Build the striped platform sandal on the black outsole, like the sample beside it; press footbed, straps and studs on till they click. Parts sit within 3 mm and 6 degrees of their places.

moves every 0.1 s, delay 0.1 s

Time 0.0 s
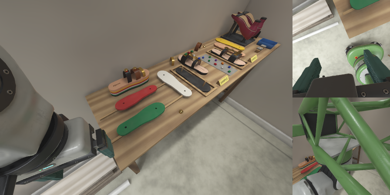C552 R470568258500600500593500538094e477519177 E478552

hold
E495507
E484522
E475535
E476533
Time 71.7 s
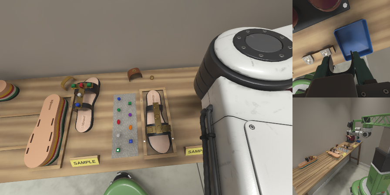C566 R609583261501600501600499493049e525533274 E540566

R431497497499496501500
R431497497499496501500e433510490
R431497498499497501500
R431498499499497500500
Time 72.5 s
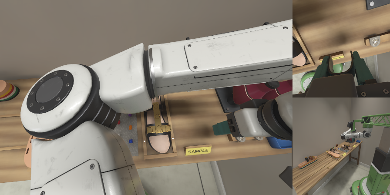C566 R552581260500600500600500501049e467537256 E540566

R432500504e436476445
R432499504e444485440
R432500504500499501500e453497438
R432500505e461499438
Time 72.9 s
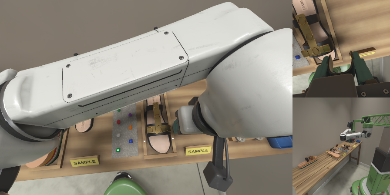C566 R523581261501600500600499503049e443531231 E540566

R432500505500499501500e468498439
R432500505
R432500504500499500500
R432500504500498500500
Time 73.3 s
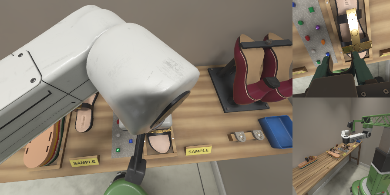C566 R495581263500600500600500504049e432531206 E540566

R432500504e491497457
R432500504e495494466
R432501504500499501500e496495470
R432501505e498496479
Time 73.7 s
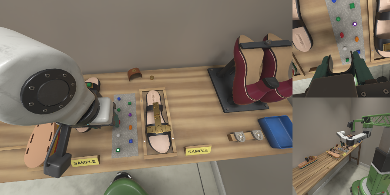C566 R466582265501600499600499506049e429531190 E540566

R433500505500499501500
R433500505
R433501504500499501500
R434504504e500498501
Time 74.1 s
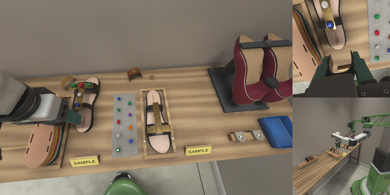C566 R437582266501600499600500507049e429530185 E540566

R441511505500499500500e500499506
R451519504
R471524503
R489522502
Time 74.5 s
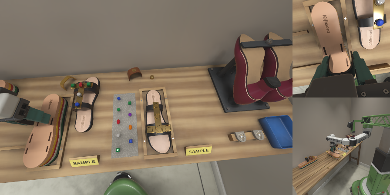C566 R414586267501600499600499509049e429530187 E540566

R499514502500500501500
R501505502
hold
hold
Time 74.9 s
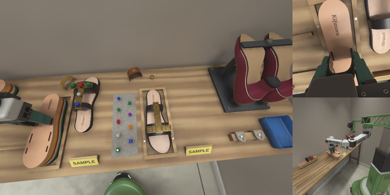C566 R413591268500600499600500509049e429533188 E540566

R501499500
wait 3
R501500500
hold
hold
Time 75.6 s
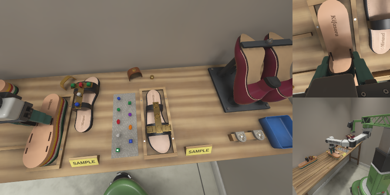C566 R413591268500600499600500509049e429533188 E540566

hold
R500502500
R500505500
R500507500
R500507499
